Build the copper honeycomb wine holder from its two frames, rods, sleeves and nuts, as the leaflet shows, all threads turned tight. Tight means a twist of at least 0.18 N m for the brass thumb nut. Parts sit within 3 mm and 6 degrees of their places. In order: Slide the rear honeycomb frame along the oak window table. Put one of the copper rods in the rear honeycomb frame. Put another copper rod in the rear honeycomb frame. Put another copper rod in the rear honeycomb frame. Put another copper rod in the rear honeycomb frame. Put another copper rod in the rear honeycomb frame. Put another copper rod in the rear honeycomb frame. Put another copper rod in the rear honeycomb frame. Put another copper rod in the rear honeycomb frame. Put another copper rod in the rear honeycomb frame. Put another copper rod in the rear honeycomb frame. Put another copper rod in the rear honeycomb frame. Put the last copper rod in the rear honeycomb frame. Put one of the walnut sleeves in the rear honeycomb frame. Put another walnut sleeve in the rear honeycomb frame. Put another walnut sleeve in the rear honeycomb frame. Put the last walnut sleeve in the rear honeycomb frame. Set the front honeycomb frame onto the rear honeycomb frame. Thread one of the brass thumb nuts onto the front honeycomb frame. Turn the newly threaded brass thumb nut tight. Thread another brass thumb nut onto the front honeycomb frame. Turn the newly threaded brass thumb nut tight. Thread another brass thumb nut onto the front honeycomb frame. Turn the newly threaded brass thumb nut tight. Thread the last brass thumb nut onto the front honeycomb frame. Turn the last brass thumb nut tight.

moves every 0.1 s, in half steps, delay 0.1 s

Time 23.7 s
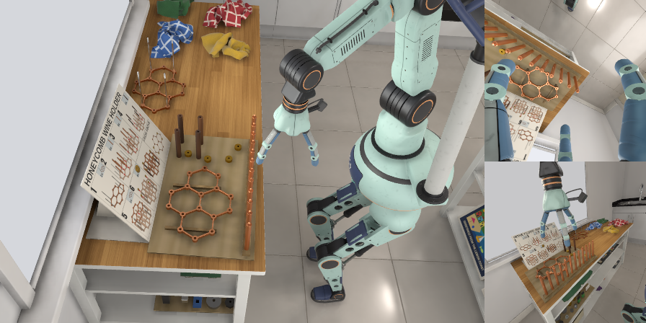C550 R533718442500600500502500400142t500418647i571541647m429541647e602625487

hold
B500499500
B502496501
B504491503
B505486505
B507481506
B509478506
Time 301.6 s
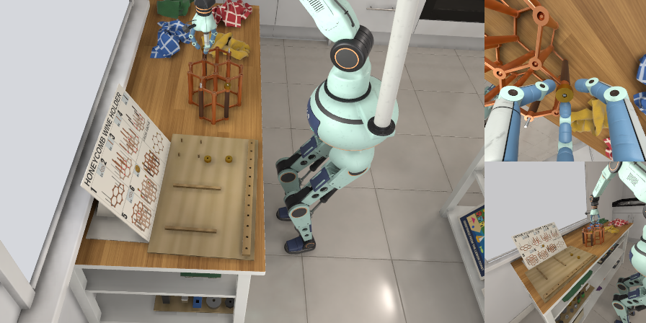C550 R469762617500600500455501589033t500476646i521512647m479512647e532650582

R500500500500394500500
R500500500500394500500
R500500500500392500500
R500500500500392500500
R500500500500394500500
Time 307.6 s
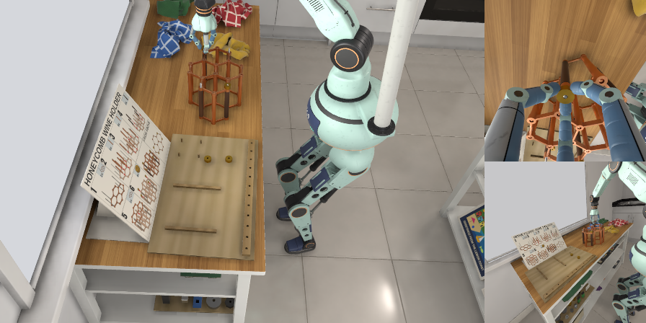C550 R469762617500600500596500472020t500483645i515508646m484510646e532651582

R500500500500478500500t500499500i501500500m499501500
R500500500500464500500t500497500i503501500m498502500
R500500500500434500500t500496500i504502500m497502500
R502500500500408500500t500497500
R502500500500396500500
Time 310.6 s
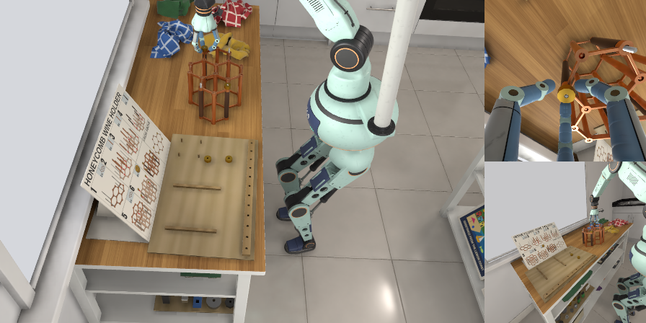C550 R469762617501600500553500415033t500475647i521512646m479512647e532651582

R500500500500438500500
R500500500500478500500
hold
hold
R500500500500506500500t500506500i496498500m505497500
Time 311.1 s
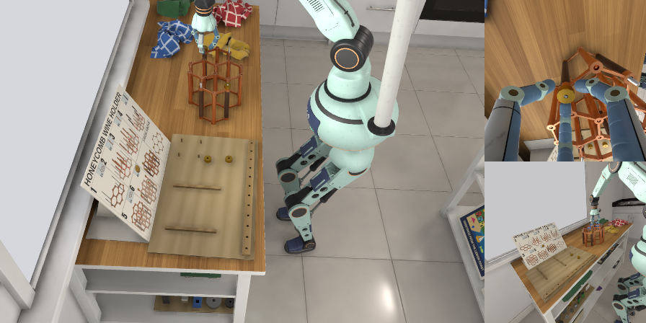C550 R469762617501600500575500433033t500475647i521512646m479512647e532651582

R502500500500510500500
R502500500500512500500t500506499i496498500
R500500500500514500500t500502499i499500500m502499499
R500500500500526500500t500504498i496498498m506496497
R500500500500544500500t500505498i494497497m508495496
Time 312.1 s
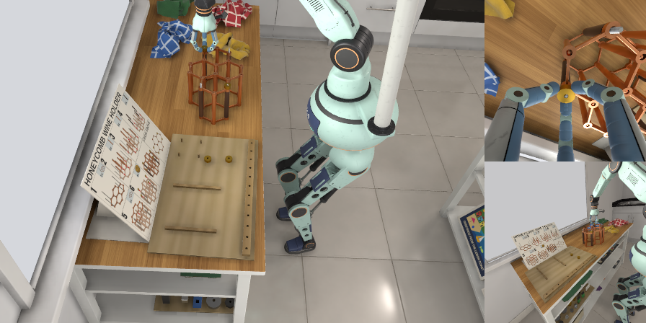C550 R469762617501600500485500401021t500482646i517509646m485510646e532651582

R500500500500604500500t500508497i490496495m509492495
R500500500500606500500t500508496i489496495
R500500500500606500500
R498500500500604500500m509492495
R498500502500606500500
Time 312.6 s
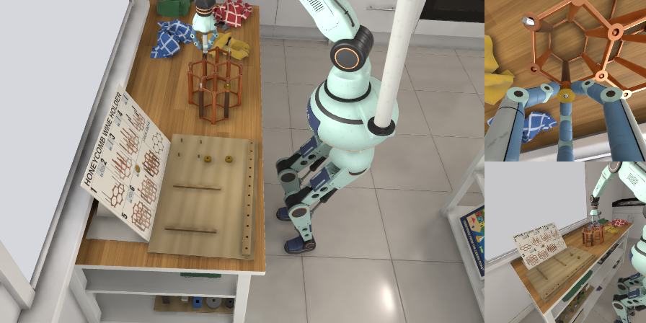C550 R469762617500600500409500458020t500482646i516508645m485510646e532651582

R498500502500606500500
R498500502500606500500
R498500502500604500500
R500500502500606500500
R500500502500606500500
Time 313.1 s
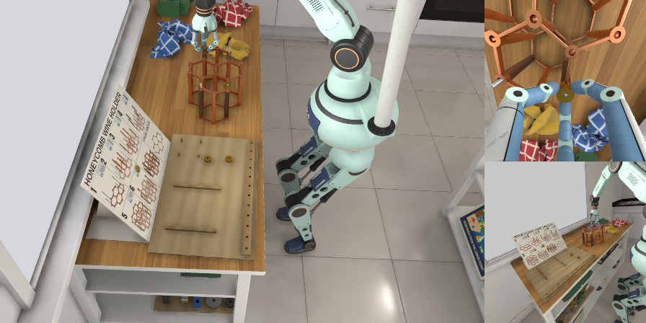C550 R469762617500600500416501554020t500482646i516508645m485509646e532651582

R500500502500606500500
R500500502500604500500
R500500502500606500500t500509496i489497495m508493496
R500500502502606500500
R500500502502606498500
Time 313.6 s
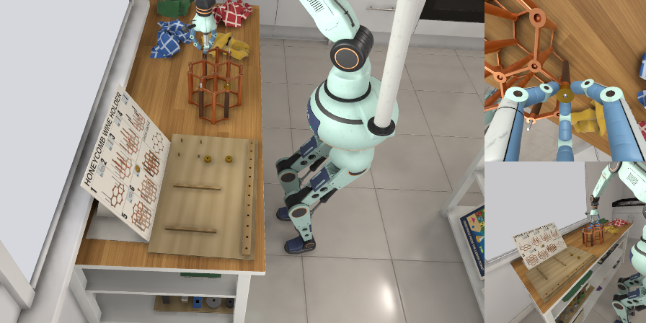C550 R469762617500600500500500600020t500482646i516508645m484508646e532650582

R500500502500604500500
R500500502500606500500
R502500502500606500500
R502500502500604500500
R500500502500606500500
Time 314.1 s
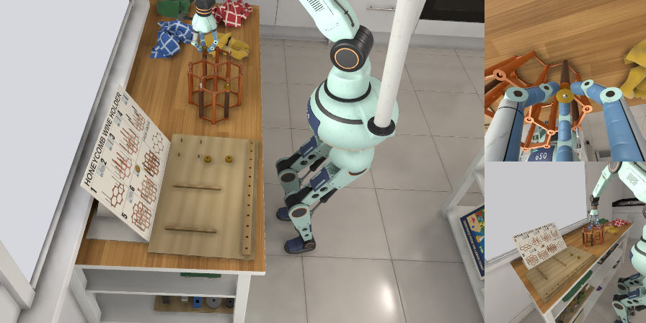C550 R469762617500600500583500555020t500482646i515508645m484508646e532651582

R500500502500606500500
R502500502502606500500
R500500500502598498500
R500500500500560498500
R500500500500520500500
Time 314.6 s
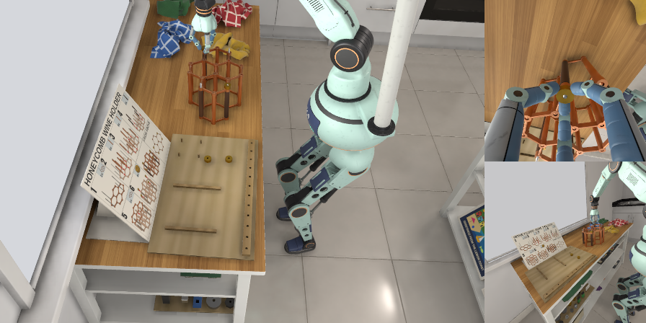C550 R469762617501600500596499473020t500482646i515509645m483508646e532651582

Rt500507497i493497497m509494496
R500500500500500500500t500506498i495498498m507496497
Rt500504498i496498498m505497497
R500500500500496500500t500502499i498499499m502499499
R502500500500490500500t500499500i501500500m499500500
R502500500500480500500t500497500i502501500m497501500
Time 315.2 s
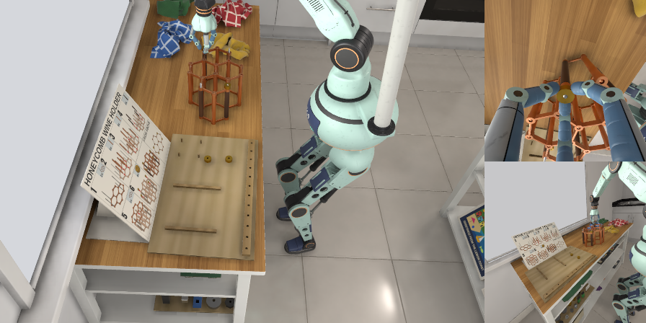C550 R469762617500600500597500474022t500482646i516509645m483509646e532651582

R500500500500464500500t500496500i503502500m497502500
R500500500500434500500
R500500500500408500500m498502500
R500500500500396500500t500499500i502501500
R500500500500394500500t500499500i502501501
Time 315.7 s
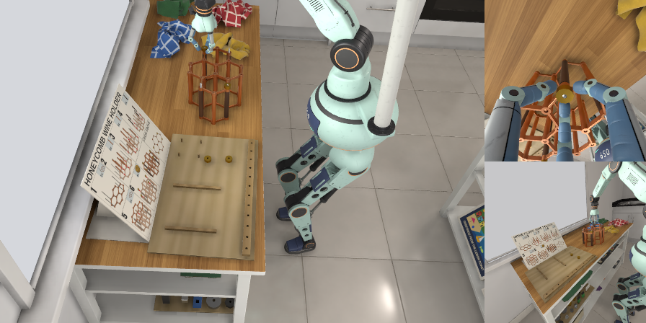C550 R469762617500600500595500531030t500477646i519511645m479511646e532651582

R500500500500392500500m500501500
R500500500498394500500t500499501
R500500500498394500500i501500500
R500500502500392500500i501500500
R500500500500394500500
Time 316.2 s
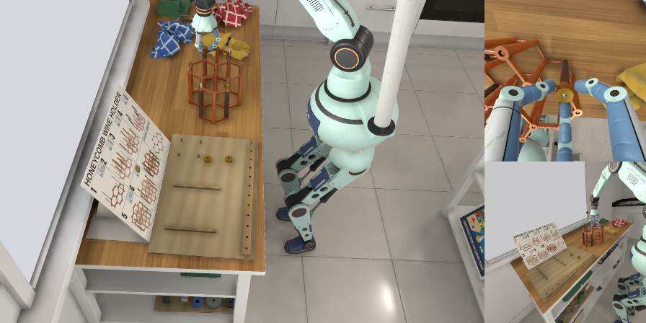C550 R469762617501600500524500597032t500476647i521512646m479512647e532651582

R500500500500392500500
R500500500500392500500
R500500500498392500500
R500500500498394500500
R500500500500392500500
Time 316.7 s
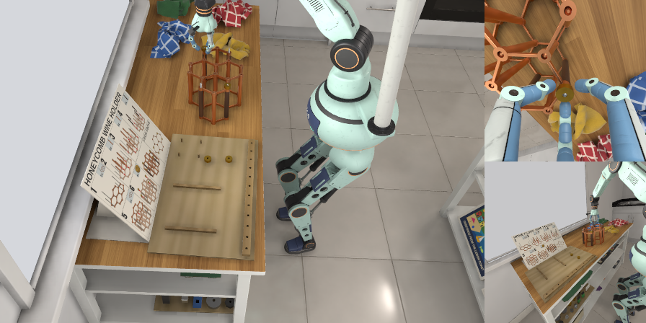C550 R469762617501600500431501572033t500476647i521512646m479512647e532651582

R500500500500392500500
R500500500500394500500
R500500500500394500500
R500500500500394500500
R500500500500394500500
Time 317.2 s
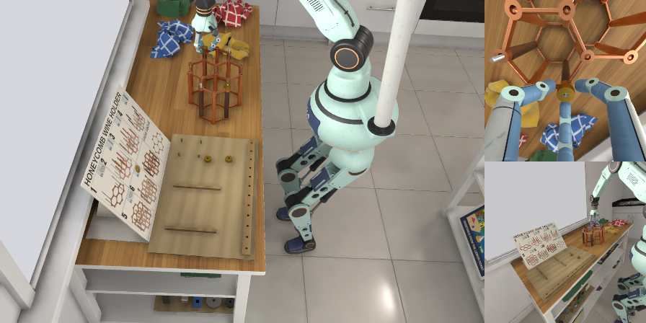C550 R469762617500600500402500480033t500476647i521512646m479512647e532651582

R500500500500392500500
R500500500500392500500
R500500500500392500500
R500500500500392500500
R500500500500394500500
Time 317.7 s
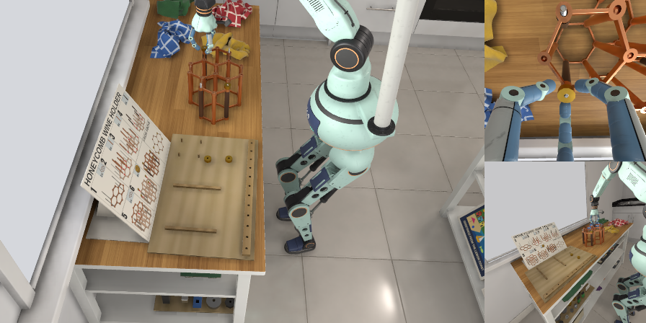C550 R469762617500600500466500406033t500476647i521512646m479512647e532651582

R500500500500394500500
R500500500500394500500
R500500500500392500500
R500500500500400500500
R500500500500438500500
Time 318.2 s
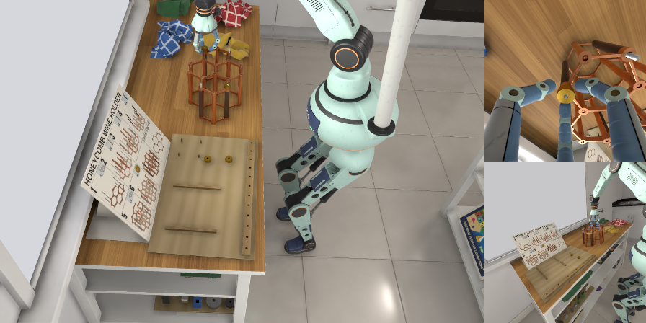C550 R469762617500600500560500420033t500476647i521512646m479512647e532651582

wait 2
R500500500500500500500
hold
Rt500506500i496498500m504498500
R500500500500504500500
R500500500500508500500t500506500m504498500
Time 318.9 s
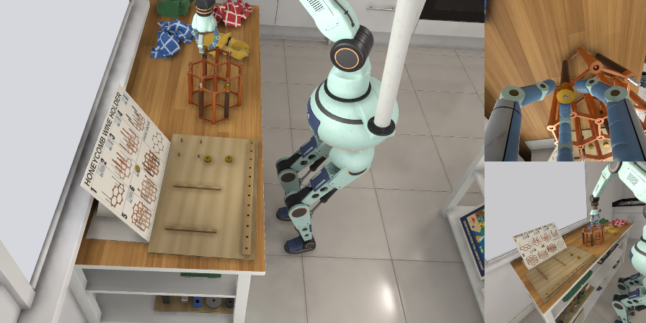C550 R469762617500600500574500432029t500479647i520511646m480511647e532651582

R500500500500512500500t500501500m502499500
R500500500500516500500t500503498i497498498m504497498
R500500500500528500500t500505497i494497497m507496496
R500500500500544500500t500504498i496498498m505496497
R500500500500572500500t500504498i495498498m506496497
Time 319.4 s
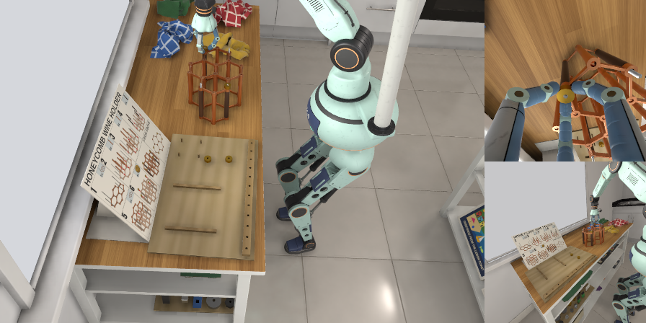C550 R469762617500600500560500420022t500483646i517509645m483511646e532651582

R500500500500596500500t500505498i494497498m506495497
R500500500500608500500t500506498i493497497m507494497
R500500500500610500500t500507497i491496496m508494496
R500498500500610500500i490496495m509494495
R500498500500610500500t500508496i489495495m509494495
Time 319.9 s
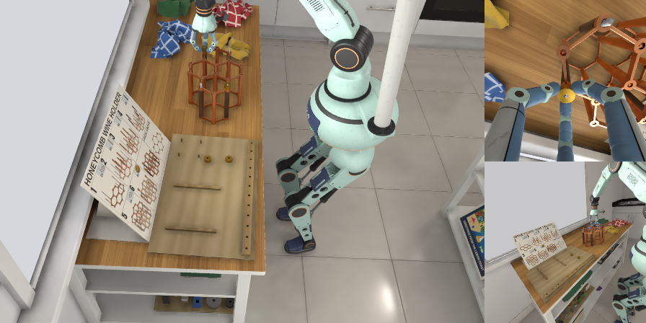C550 R469762617500600500471500404021t500483646i517509645m484510646e532651582

R500500500500610500500
R500500500500612500500i489496495
R498498500500612500500
R498498500500610500500
R498500500500610500500
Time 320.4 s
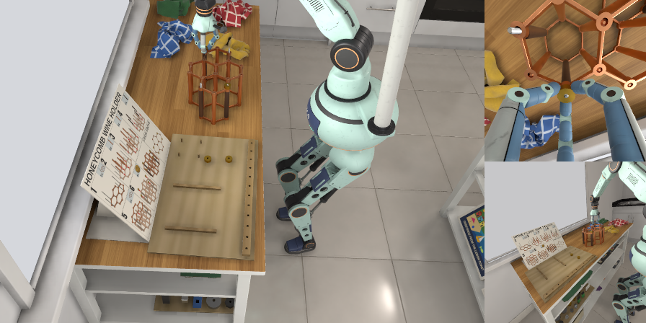C550 R469762617500600500403500476020t500483646i517508645m485509645e532651582

R498498502500612500500
R498498502500610500500
R498500502500610500500
R498500502500612500500i487499495m506495497
R498500502500610500500
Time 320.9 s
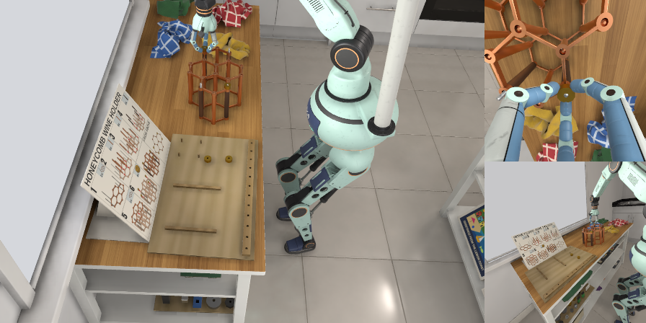C550 R469762617501600500430501572020t500482646i518505645m486511645e532651582

R500500502500612500500i487503496m504491497
R500498502500604500500
R500500502500574500500i486506496m503488496
R500500500500500500500m502486496
Ri491499496
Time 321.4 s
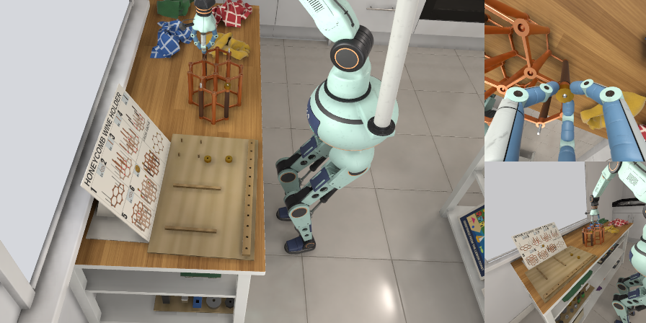C550 R469762617500600499503501600020t500481646i514509645m487513645e532651582

hold
Rt501511495i494495496m503486496
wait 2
R502500500500504500500t501517492i487492493m509482492
R502500500500508500500t501520490i483489490m513479489
R500500498500512500500t501521489i483489489
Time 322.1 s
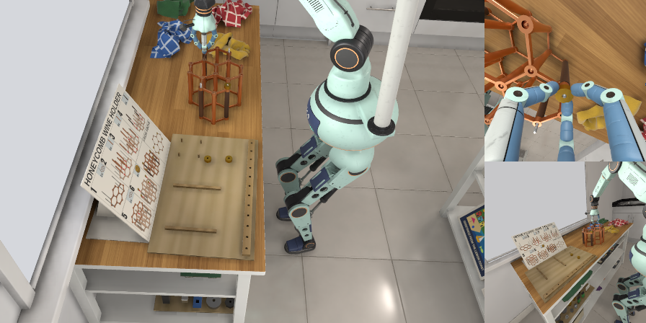C550 R469762617500600499495501600019t500481646i513509644m487511645e532651582

R500500498500516500500m512479489
R500500498500522500500t501520490m511478489
R500500498500532500500
R500500498500530500500
R500500498500522500500t501522488i483492490m510476488
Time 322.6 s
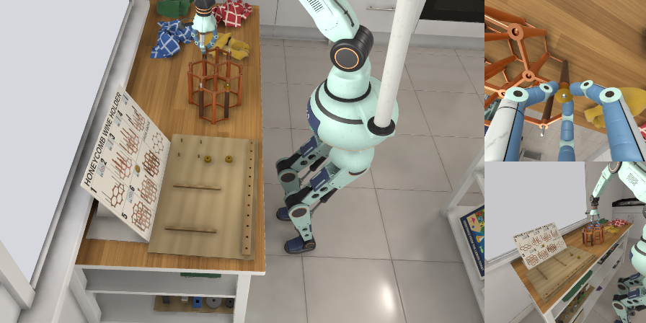C550 R469762617500600499515501599019t500481646i514507644m487512645e532651582

R502500496500516500500
R502500496500514500500i484494491m510474488
R502500496500514500500t501521489i484495491
R502500496500514500500
R500498500500520500500t501520489i482494490m516483487
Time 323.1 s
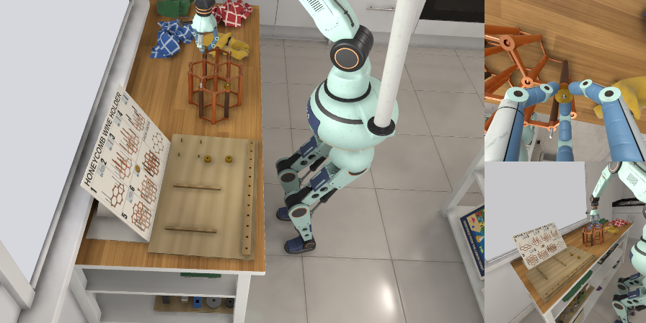C550 R469763617500600499528501596019t500483646i515506644m482505646e532651582

R500498500500530500500
R500498500500530500500
R500498500500522500500t501517490i480493489m518491489
R502498502500516500500t501514492i479489488m516503496
R504500502500512500500t500508497i485490491m517506496
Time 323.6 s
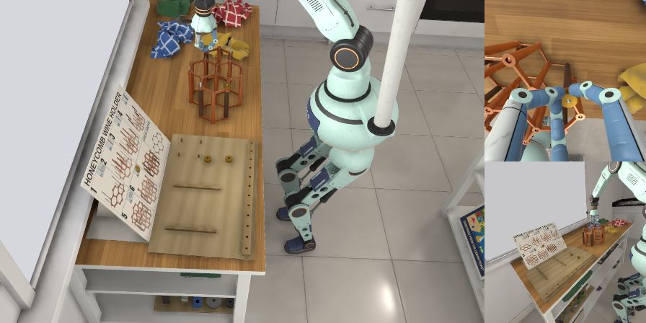C550 R469762616500600499548501588005t500494640i509505642m489491638e532651582

R504500500500512500500i487493492
R504502502500512498500t500507497m517504494
R504502502500518498500t500491505i506505504m497514506
R502502502500528500500t500496502i499501501m504510503
R504504502500536500500t500501499i493498497m510507499
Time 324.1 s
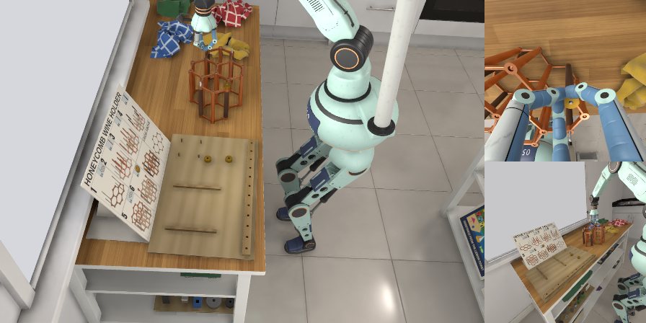C550 R469762616500600499561500579004t500492643i509503643m488495641e532651582

R504504502500538500500t500494503i505505504m495508505
R504504502500534500500i506507505
R504504502500520500500i507509505
Ri504508503m498506502
Ri501505501m500506501
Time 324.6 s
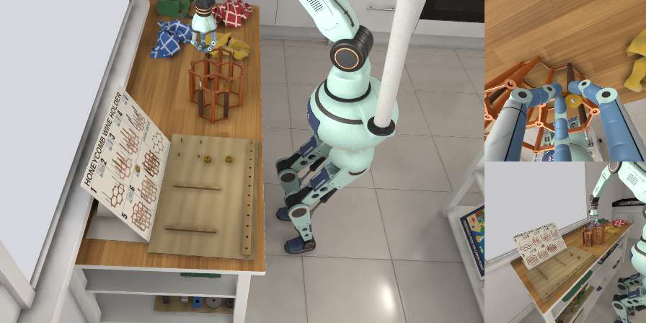C550 R469762617500600499580500561017t500485646i516508648m484501646e532651582

Rm502507501
R500494500t500490500i507507499m494512500
R500480500i508507499m494513500
R500470500i508506498m495513499
R500472502i502499499m497509499
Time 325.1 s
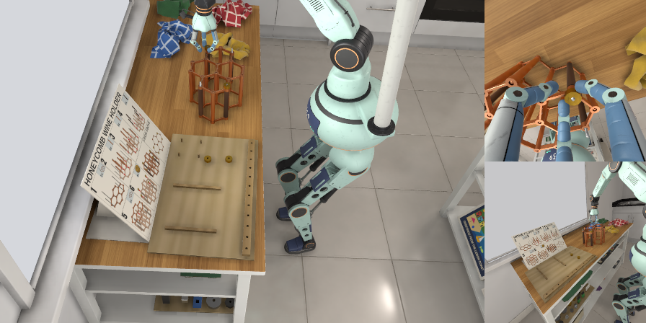C550 R469760616500600499579500561035t500477647i522516648m478514647e533649581

R500480500i499496499m500499500
R500490500i497496500m501495500
hold
hold
hold
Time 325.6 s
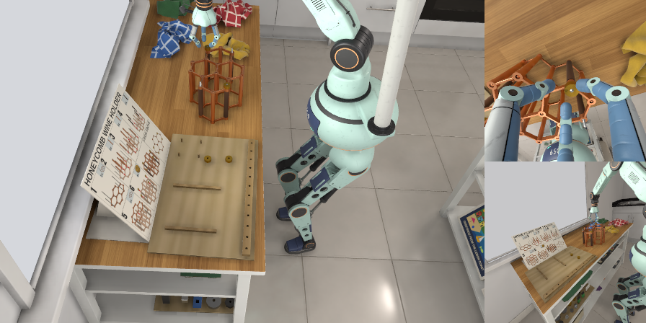C550 R469756617500600499579500561035t500475647i522513647m478513646e534648581

R506502503
R513504506
R513502506502500500500
R511500505
hold
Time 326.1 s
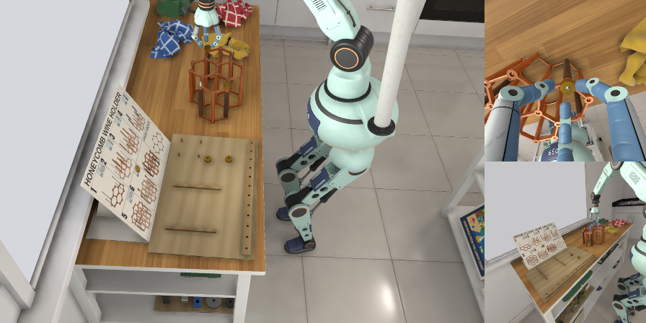C550 R472757618500600500579500561035t500475647i522513647m478513646e536647581

hold
R500502500
hold
R500502500
R500514502
